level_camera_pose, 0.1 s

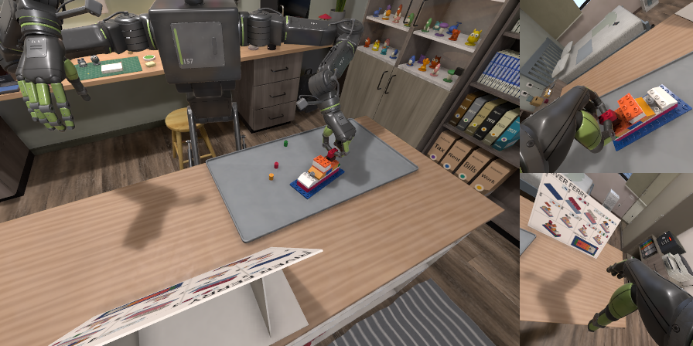R -396 275 463, 0 100 0, 17 0 -99, 96, tips 15 -12 123, 21 106 124, 4 106 125, -13 107 122, -28 104 102. L 246 502 588, 2 100 -5, -61 5 79, 4, tips 18 -33 107, 18 -59 108, 7 -45 63, -10 -43 56, -22 -41 51. Base. Camera 1390, 1 71 70, 100 -1 0
R401569366500600500517500401096t500500500i500500500m500500500r500500500l500500500 L561625397502600495439505579004t500500500i500500500m500500500r500500500l500500500 B500500500

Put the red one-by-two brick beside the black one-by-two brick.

L561626397502600495439505579000t501491495i502510494l500500501
